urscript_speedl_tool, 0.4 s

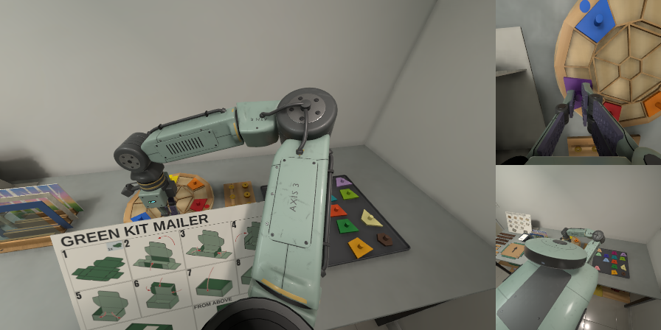R -246 475 323, 1 100 0, -11 0 99, 10. Base. Camera 1353, 0 64 77, 100 0 0

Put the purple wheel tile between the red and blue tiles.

speedl(in_tool([0.024, -0.001, 0.015, 0.00, 0.00, -0.05]), a=5)
rq_move(255)
set_base([0.000, 0.000, 0.000])
